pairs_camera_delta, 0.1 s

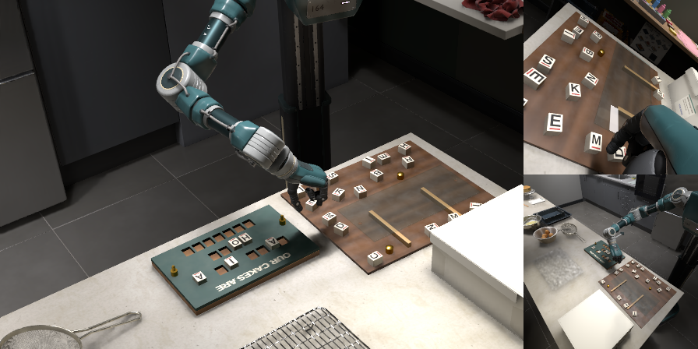R 112 68 1967, 8 82 56, 93 -26 25, 21, tips 15 22 124, 15 72 125, 6 43 74, -10 41 66, -21 40 59. Base. Camera 1268, -7 -82 -57

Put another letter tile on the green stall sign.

position x=+29 y=-3 z=+11 rotation rx=-0.9 ry=-10.9 rz=-7.0 grip=+1 thumb thumb_x=+0 thumb_y=-1 thumb_z=+0 index index_x=+0 index_y=-1 index_z=+0 middle middle_x=+0 middle_y=+0 middle_z=+0 ring ring_x=+0 ring_y=+0 ring_z=+0 little little_x=+0 little_y=+0 little_z=-1 | base forward=+0 left=+0 turn_left=+0.0
